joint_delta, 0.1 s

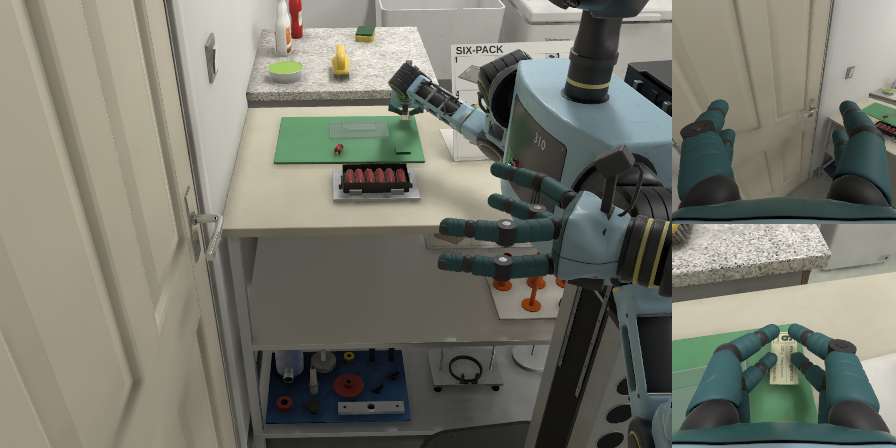R joints -24 32 63 90 -4 -74 145, 120 -811 67, -21 -74 -64, -96 28 0, 8, tips 19 -12 131, 19 12 131, -19 16 132, -19 -16 132. L joints 6 45 69 133 -66 87 -99, 327 337 473, 78 -62 -7, -62 -78 -5, 112, tips 19 66 131, 19 -66 131, -19 -66 131, -19 66 131. Torso joints 736. Base. Camera 528 828 817, -10 -82 -57, -99 13 -1

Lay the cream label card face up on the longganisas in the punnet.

R448472537623571468430501t500500500i500501500m500493498r500506498 L500501500499500500500500 B500500500
